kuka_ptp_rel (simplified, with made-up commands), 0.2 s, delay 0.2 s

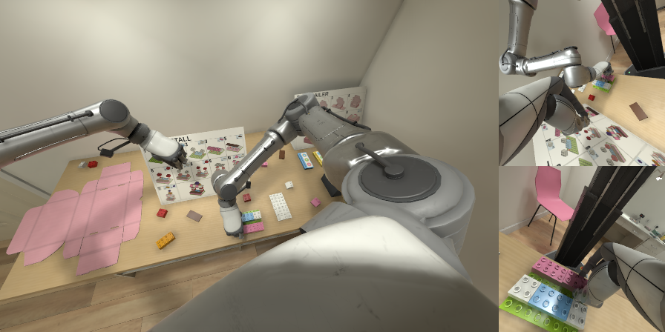R joints 61 44 -99 121 94 -59 -76, 318 -124 33, -4 -9 -100, -92 38 1, 14, tips 15 30 134, 17 71 135, 7 48 68, -11 47 60. L joints 81 38 -78 97 120 -60 -78, 564 -28 253, 13 -15 -98, 74 67 -1, 0, tips 17 -42 133, 18 -55 135, 7 -48 73, -11 -45 65. Torso joints 823. Base. Head -33 52. Camera 119 -41 734, 51 -33 -79, -54 -84 0

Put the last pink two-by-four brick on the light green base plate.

R: PTP_REL {A1 0.04, A2 -0.08, A3 0.13, A4 -0.39, A5 0.31, A6 -0.14, A7 -0.37}
R: GRIP(0.6)
